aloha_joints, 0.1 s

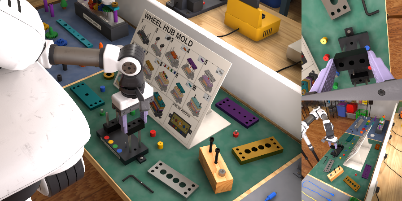R joints -93 102 80 136 75 88 48, 543 131 1011, 1 0 -100, -100 1 -1, 58. Torso joints 672. Base. Camera 20 -628 1861, 47 61 -64, 79 -61 0
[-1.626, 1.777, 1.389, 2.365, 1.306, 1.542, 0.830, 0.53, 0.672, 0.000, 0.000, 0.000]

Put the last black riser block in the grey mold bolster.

[-1.626, 1.774, 1.397, 2.364, 1.314, 1.538, 0.832, 0.44, 0.673, 0.000, 0.000, 0.000]
